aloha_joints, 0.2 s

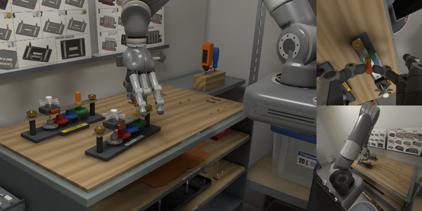R joints 25 39 57 115 -53 60 -116, 495 182 1006, -6 3 -100, -88 47 7, 14, tips 0 -21 157, 30 100 173, 0 17 160, -30 111 168. Torso joints 836. Base. Camera -183 1071 1375, 53 -79 -32, -82 -57 4
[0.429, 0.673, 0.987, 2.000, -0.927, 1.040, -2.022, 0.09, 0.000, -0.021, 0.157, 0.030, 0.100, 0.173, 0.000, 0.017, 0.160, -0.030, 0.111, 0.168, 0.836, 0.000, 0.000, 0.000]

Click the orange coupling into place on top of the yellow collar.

[0.422, 0.682, 0.977, 2.003, -0.935, 1.027, -2.010, 0.00, 0.000, -0.018, 0.156, 0.030, 0.100, 0.173, 0.000, 0.012, 0.158, -0.030, 0.111, 0.167, 0.836, 0.000, 0.000, 0.000]
